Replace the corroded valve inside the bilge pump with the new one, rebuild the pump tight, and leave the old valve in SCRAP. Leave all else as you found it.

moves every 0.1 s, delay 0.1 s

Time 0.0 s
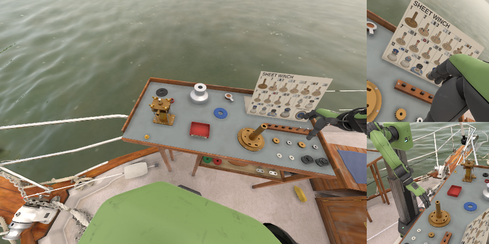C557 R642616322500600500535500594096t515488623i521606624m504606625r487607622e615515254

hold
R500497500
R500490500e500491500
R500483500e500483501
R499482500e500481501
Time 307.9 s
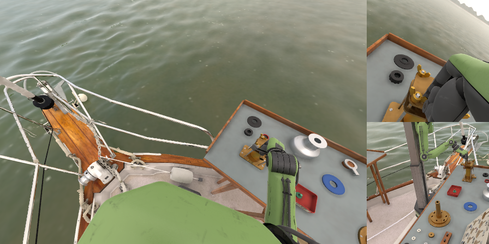C557 R597642306503598518572485568000t522544580i515561628m506544574r490540566e569626212

R489501492499499500500i503481495
R490501492i504477494
Ri504472493
R492501494i505469492
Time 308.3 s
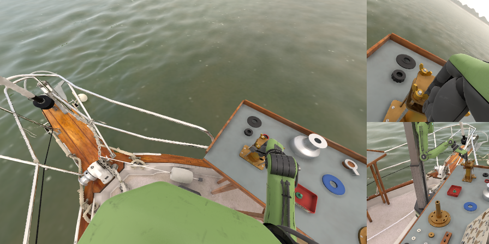C557 R596642304503598518571485569000t522544580i515568629m506544574r490540566e568626210

R490501493499499500500i505468491
Ri506466490
Ri506464489
R490501493i506462488
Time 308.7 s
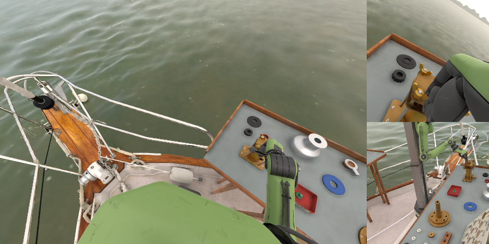C557 R595642304503598518570485570000t522544580i514567628m506544574r490540566e567626209

Ri507461487
Ri508457485
R490501493i507458485
Ri508458485
Ri508458484
R491501494i508457484
R498501498499502501500
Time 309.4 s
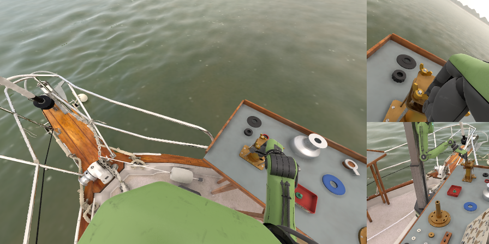C557 R595642304503598518570485570000t522544580i514567628m506544574r490540566e567626209

R505500502499504501500i508457483
R510499506499505500500i507461484
R512497506499504500500
R508488503500504500500i505475486
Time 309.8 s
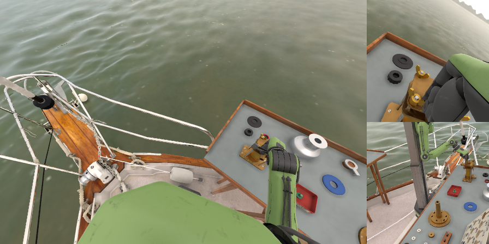C557 R600642307503599517574486566000t522544580i517548625m506544574r490540566e571626213

R503479499500504500500i505478487
R505477494500505499500i504482489
R511480490499506498500i500501501
R518484483497509498500i499505502
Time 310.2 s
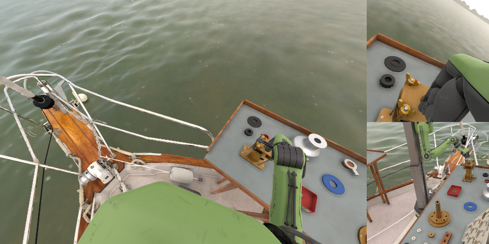C557 R604635308505599516578486561000t521542581i519537620m506544574r490540566e576624218

R522485477495511498500i499506502
R522486475495512497500t500502499i499504502
R519488478496512498500i499503501
R514491484497509498500i500502501
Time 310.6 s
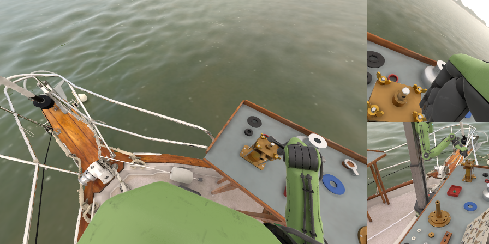C557 R612629298510599510586486550000t521543581i518543623m506544574r490540566e585619215

R510494490498506499500i499504501
hold
R502499499
R501499500500500500500i500502501
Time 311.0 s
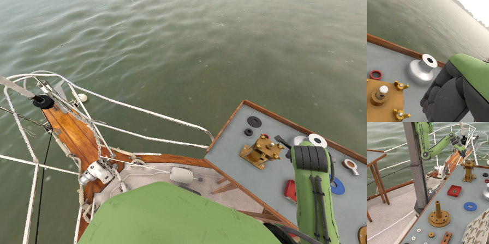C557 R617626293512599506590486542000t521544580i518546624m506544574r490540566e590616214

Ri500502501
R499500500
R497501502500497499500
R493503504501493499500
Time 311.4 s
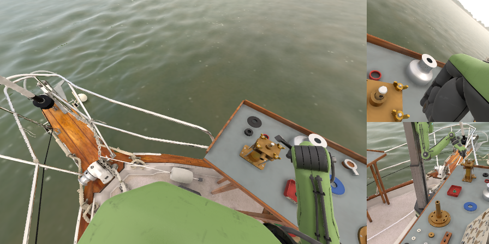C557 R617626294513599506590486541000t521544580i518547624m506544574r490540566e591616214

R489504507501489498500
R486504509502486497500
R483505512503484497500
R481506513503484497500
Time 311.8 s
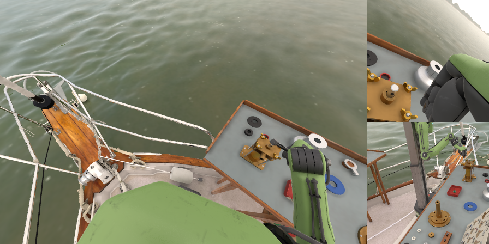C557 R613628296515598509582483554000t521544580i518547624m506544574r490540566e588617211

R479507514503484496500
R477507515504483496500
R476508516505484496500
R475509516505485496500
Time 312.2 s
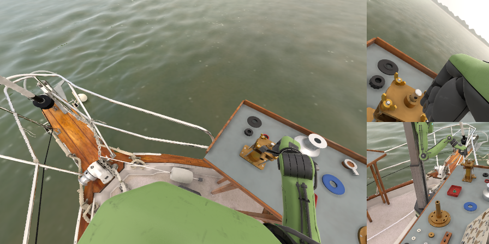C557 R605630303517597518566475571000t521544580i518547624m506544574r490540566e580621209

R476509516505487497500
R479509514504490498500
R486514509503493498500
R493520505502495499500
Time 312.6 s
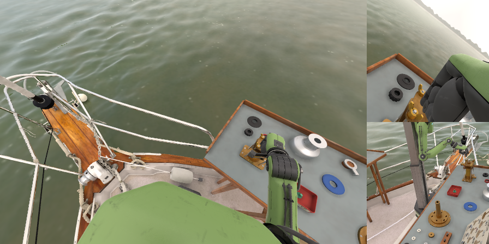C557 R595634310517595527550468580000t521544580i518547624m506544574r490540566e569626209

R497522501501497500500
R499519501
R503511508
R507504515500501500500
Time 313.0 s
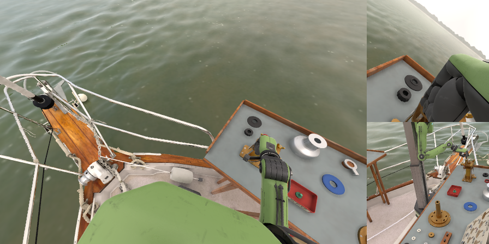C557 R593642311516594530545466582000t521544580i518547624m506544574r490540566e564627207

R511500512498505503500
R515500505497508505500
R518500498496510506500i499505502
R520500492496511507500i498509504
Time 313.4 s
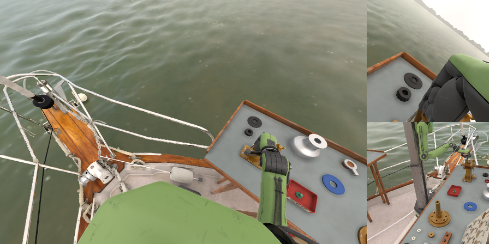C557 R598643315514595527551470580000t521543581i519537620m506544574r490540566e567627213

R520500491496512507500i498512505
R520499489495512507500i497514506
R519499486496511507500i496518507
R519500485496509506500i496520508
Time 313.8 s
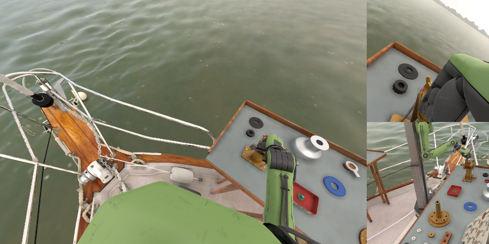C557 R603642311508598521568480571000t521542581i520534618m506544574r490540566e575626212

R511505492498506505500
R498501503i499504501
R490499506499500500500i500498499
R491499505499499499500i501496499
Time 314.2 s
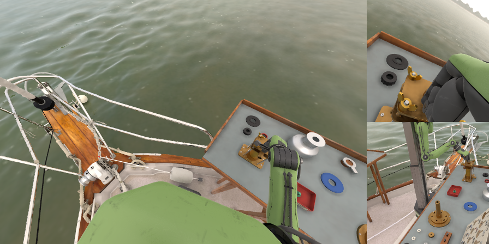C557 R602643310503598518575486565000t521544580i516552626m506544574r490540566e570626217

hold
Ri500498499
Ri500499500
R500500500
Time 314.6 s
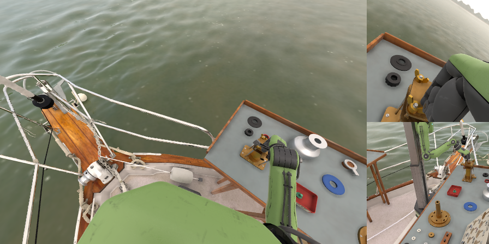C557 R602642310504598517574486566000t521544580i517548625m506544574r490540566e572626217

R495499498i500499500
R492499494i500499500
R492499490500499500500
R492500490500498500500
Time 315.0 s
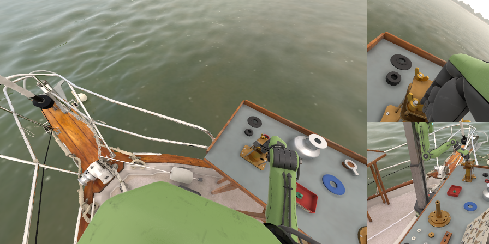C557 R602642308504599517574486566000t521544580i517548625m506544574r490540566e573626215

R491501491500498500500
R489500492500498500500
R488500492i501494498
R489501492499499501500i502490497
